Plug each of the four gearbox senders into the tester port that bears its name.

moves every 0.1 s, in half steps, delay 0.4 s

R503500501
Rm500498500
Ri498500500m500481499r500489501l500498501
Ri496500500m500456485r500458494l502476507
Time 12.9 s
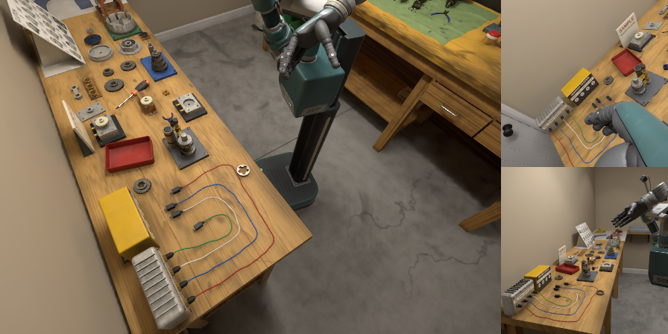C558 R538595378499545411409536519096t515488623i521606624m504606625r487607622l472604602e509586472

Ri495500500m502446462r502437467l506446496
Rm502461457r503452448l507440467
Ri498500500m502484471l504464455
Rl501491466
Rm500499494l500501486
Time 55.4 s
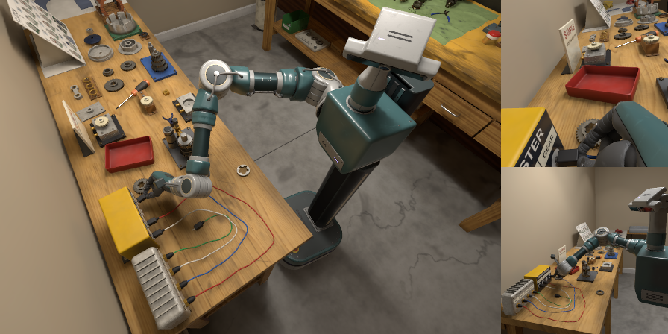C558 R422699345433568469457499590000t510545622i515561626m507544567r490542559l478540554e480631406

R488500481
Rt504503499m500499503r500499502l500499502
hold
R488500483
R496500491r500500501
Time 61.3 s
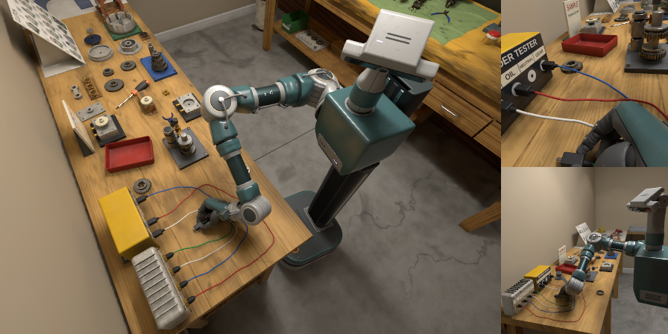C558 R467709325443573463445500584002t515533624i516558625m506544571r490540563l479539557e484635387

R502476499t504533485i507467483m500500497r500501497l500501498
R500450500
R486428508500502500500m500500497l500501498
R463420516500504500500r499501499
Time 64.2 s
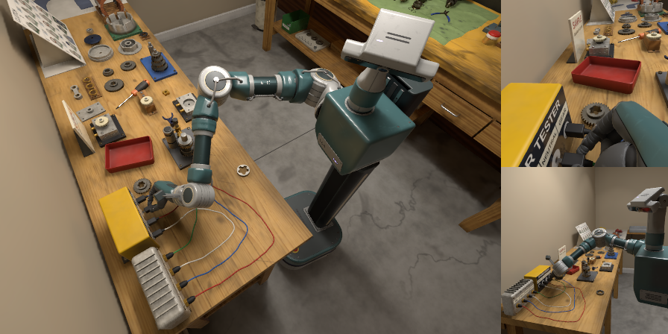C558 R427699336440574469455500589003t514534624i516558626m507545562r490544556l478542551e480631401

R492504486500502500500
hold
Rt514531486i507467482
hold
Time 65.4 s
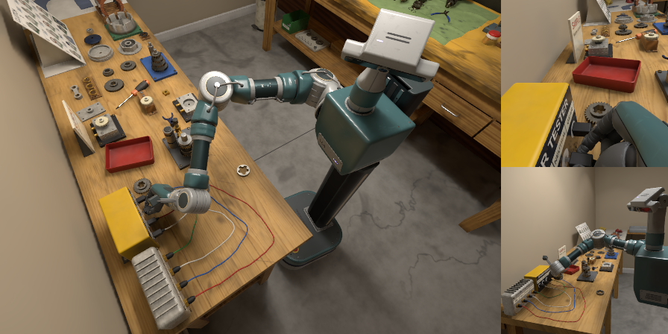C558 R425699334439574472458500591002t514534624i516558626m507545562r490544556l478542551e481633397

R497498499500494500500
R496498502500488500500
R495498498
R493498494500498500500
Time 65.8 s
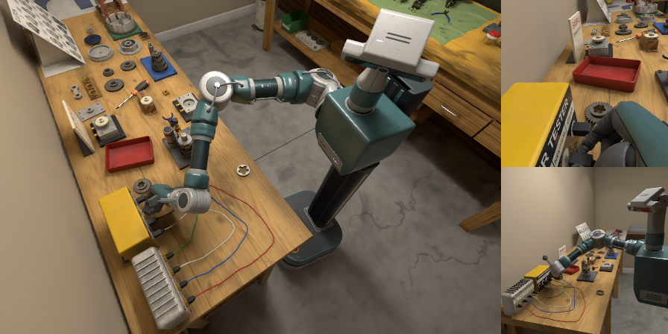C558 R425699334439574472458500591003t515534624i516558626m507545562r490544556l478542551e481633397

R493496490500502500500
R493498490500504500500
R494498492
hold
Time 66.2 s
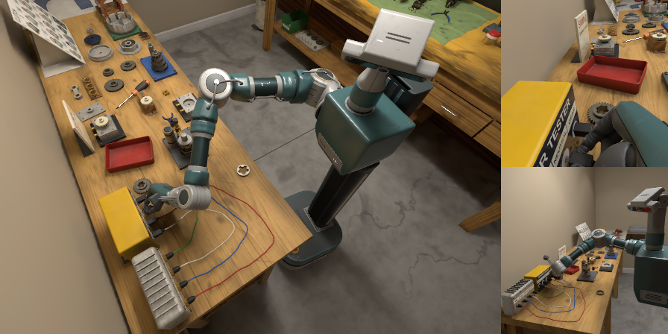C558 R425699334441574469453500588003t515534624i516558626m507545562r490544556l478542551e481632399

hold
hold
hold
hold
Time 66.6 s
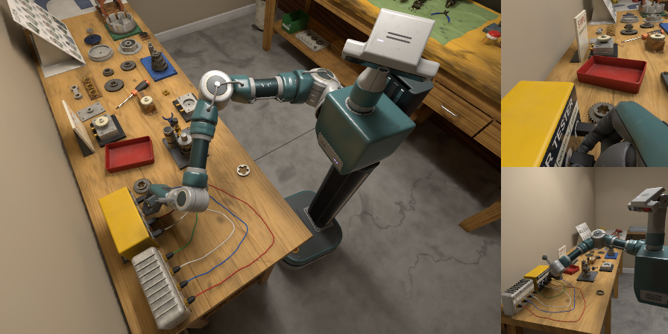C558 R424699333441575470455500589003t516534624i516558626m507545562r490544556l478542551e481632397

hold
hold
hold
hold
hold
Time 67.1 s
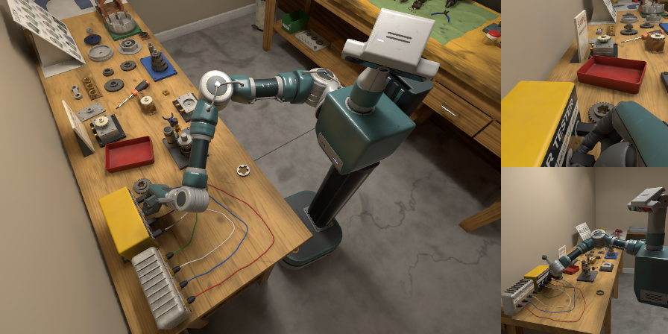C558 R424699333441575470455500589003t516534624i516558626m507545562r490544556l478542551e481633397

R498498496
R499498498t505525490i505475488
Rt501509497i501491497
R498498496t500499500i500501500
Ri500501500
Rt501498500i500501500
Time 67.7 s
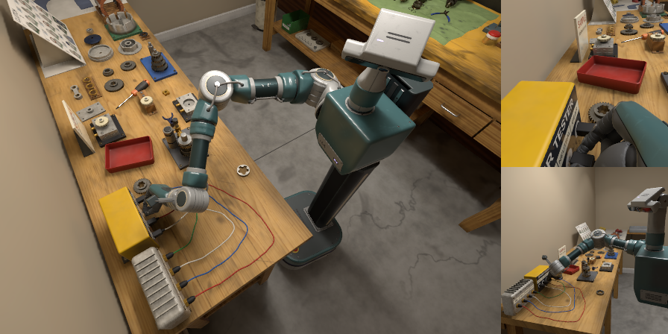C558 R424699333441575470455500589003t516534624i516558626m507545562r490544556l478542551e481632397

Rt501498500i500501500
Rt500496500i499504499m500500502r500499501l500499501
Rr500500503
Rm500499507r500499504l500499504
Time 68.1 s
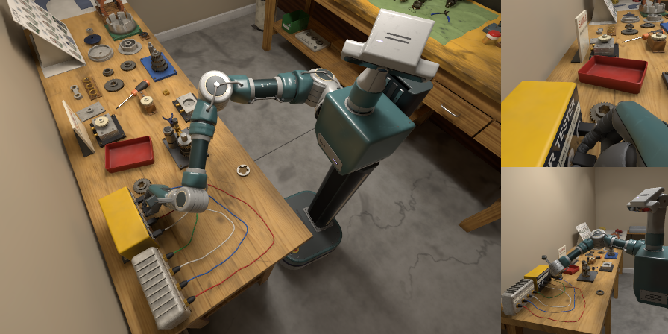C558 R423699333441575470454500589006t515532624i515561626m507545562r490544556l478542551e481632397

Rt500501500i500501500m500499504r500496505l501499503
R505500502m499499507r500498506l501499506
R520502511498500505500i500499500m499500505
R533504521494500511500m500500505r500500502l500499504
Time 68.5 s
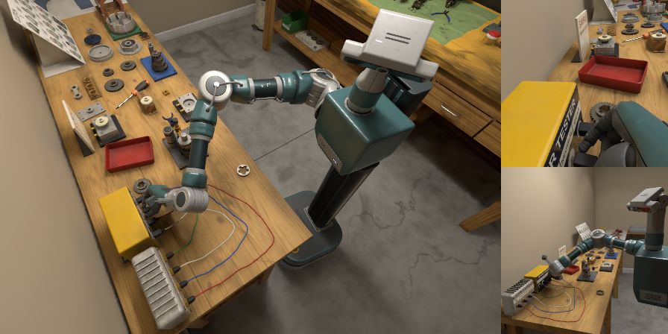C558 R423699333441575470454500589011t516528624i515564625m507545564r490543558l478541552e481632398

R535506522493502514500t499500500r500500502l500500502
R529506518494502511500
R519504509497500508500
hold
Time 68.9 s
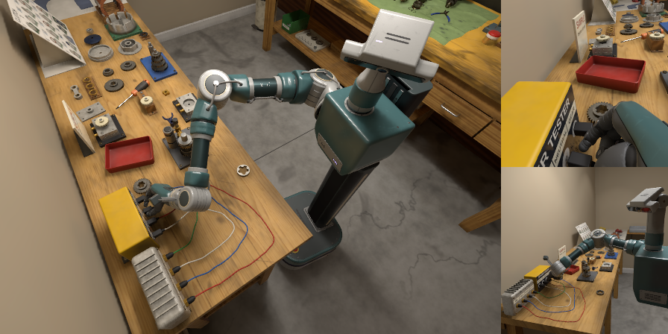C558 R426699334439573469455500589010t516529624i515565625m506543572r490541565l479539558e481632399

hold
hold
R503500497t500504500i500496500
R502502495
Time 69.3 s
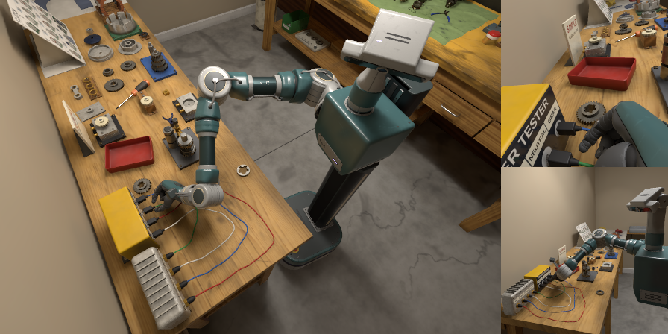C558 R430700338433567467455500589010t515529624i515564625m507543574r490540566l478539560e480632402

Rt500504500i500495500
R503500497t500503500i501495500
R498496496t500503500i501495500
R496494495t500503500i501495500
R494492496t500504500i500495500
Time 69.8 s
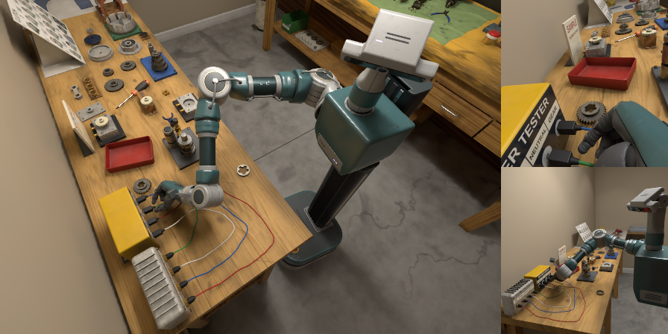C558 R430700337434567467455500589005t515532624i515562625m507543574r490540566l478539560e480632402

R494492496i500497500
Rt501500500
Rt502506498i502491497m500500499r500500499l501500499
Rt503513496i503484494m500500497r500500497l501500497
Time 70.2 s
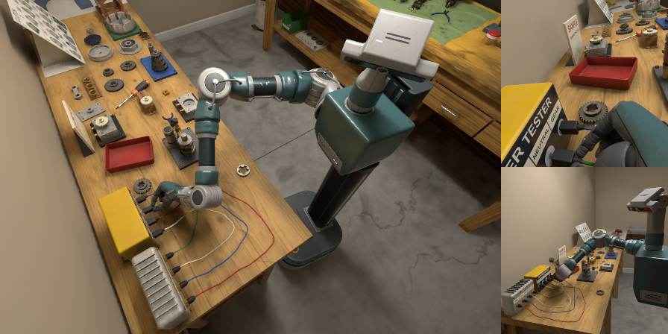C558 R429700337434567467455500589000t515535624i516556626m507543574r490540566l478539560e480632401

Rt503517494i503481492
Rm500500497r500500497l501500497
R494496492i504481492m500500497r500500497
R493496488t504516494m500500497r500500497l500500498
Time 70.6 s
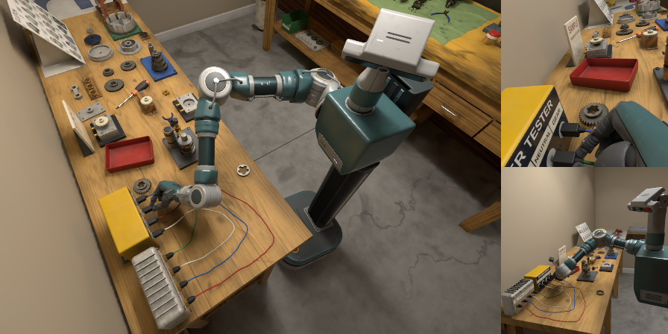C558 R429699337434567467455500589000t513537624i516556626m507543574r490541566l479539559e480632401

R491496484m500500497r500500497l500500498
R488498481
R485498480m500500497r500501497l500501498
R484498478
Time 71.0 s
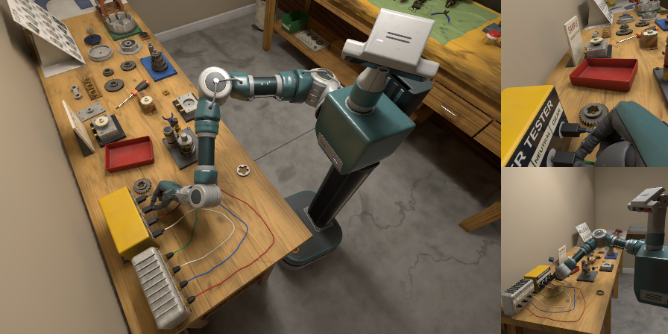C558 R429699337434567467455500589000t513538624i516554626m507544570r490540562l479539556e480632401

Rm500500497r500501498l500501498
R489500485
Rt503508497i502486495m500501499r500501499l500501499
Rt503505499i502490497m500501501r500501501l500500501
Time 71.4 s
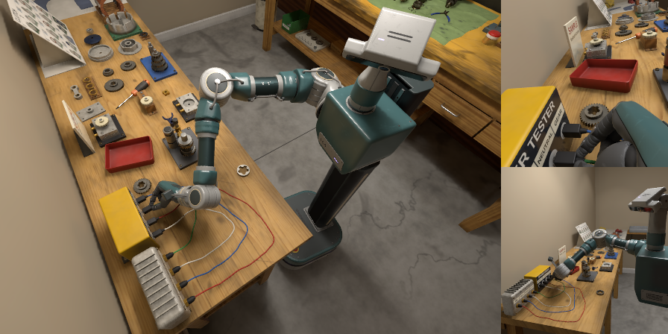C558 R428699336434567468456499590000t512539623i516555626m507544566r490540559l479540553e480633400

Rm500500503r500500502l500499502
R497500493
R502500499498498501500i502488496r500500502l501500502
R503500501t503502499i502492497m500500502r500500502l501500502
Rt502497500i500499498l501498503
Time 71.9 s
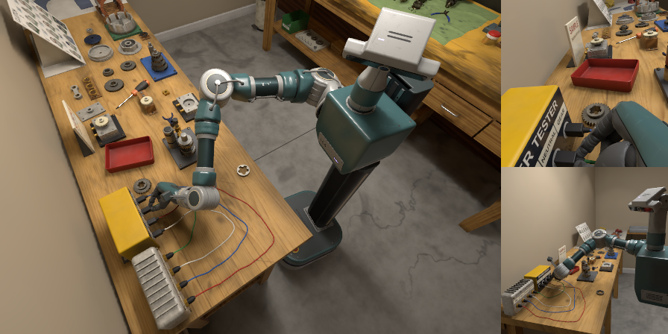C558 R428699336434568468456499590000t512539623i516556626m507545564r490542558l478541552e481633399

Rt502494501i500505499m500498505r500500502l501498503
Rt501493501i499505499m499500506l500499503
Rt501494501i499504500r499500502
R503494501t500496500i499504500m500500502r499500502
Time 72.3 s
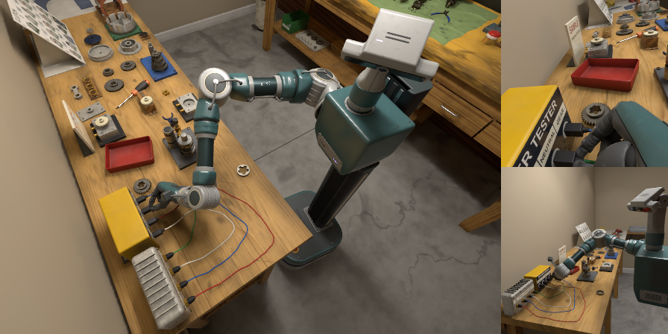C558 R428699336434567467456500590000t514539624i516556626m507544567r490542560l479540555e480632400

R509476507t500495500i499508500m500500501r500500502l500500501
R521456513t500498500i499504500r500500502l500500501e503466516
R539438525499496503500t501493500i500506500
R556430535499492503500t500489500i500509500r500499501
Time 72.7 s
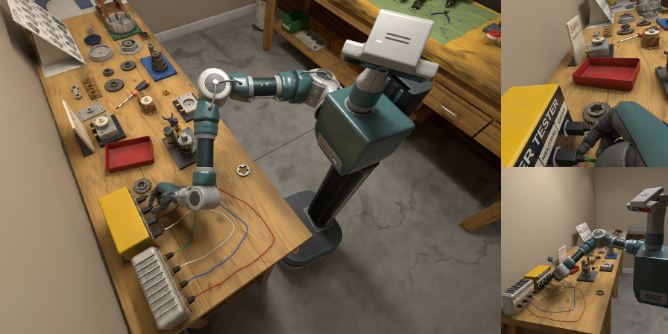C558 R428699335434567467455500589006t515532624i515562625m506544573r490541563l479539558e480632400

R564432542499488503500t500489500i500510500r500499501
R564438542499488503500
R557450537499488503500
R547460528499490503500
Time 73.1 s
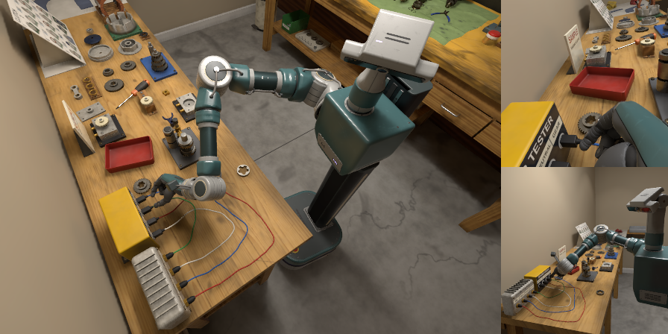C558 R434689339434566465454500589015t515526624i515568625m506544574r490541565l478539559e481626405

R528478514
hold
hold
hold
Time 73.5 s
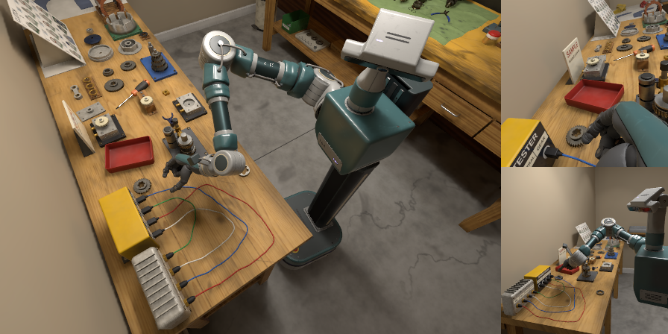C558 R446677348436565459446500584028t515517624i515577625m506544574r490540566l478539559e482616418

hold
hold
hold
hold
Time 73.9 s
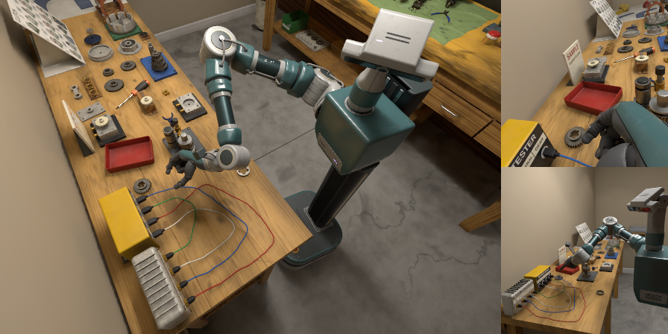C558 R448675349436564458445500583028t515517624i515577625m506544574r490540566l478539559e483614421

hold
hold
hold
hold
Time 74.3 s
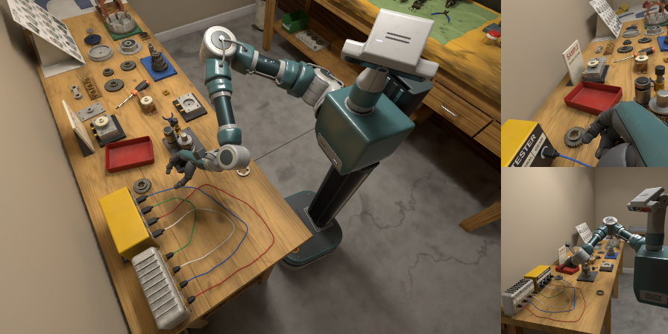C558 R448675349436564458445500583028t515517624i515577625m506544574r490540566l478539559e483614421

hold
hold
hold
hold
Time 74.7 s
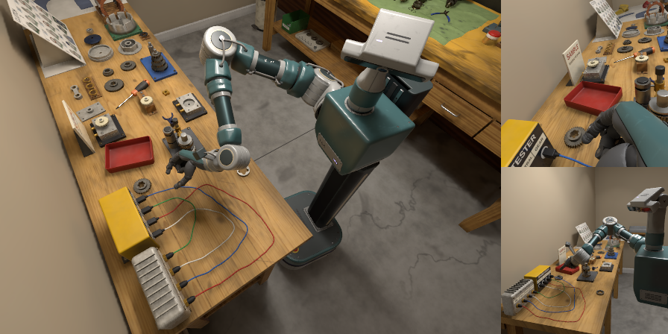C558 R448675349436564458445500583028t515517624i515577625m506544574r490540566l478539559e483614421

done
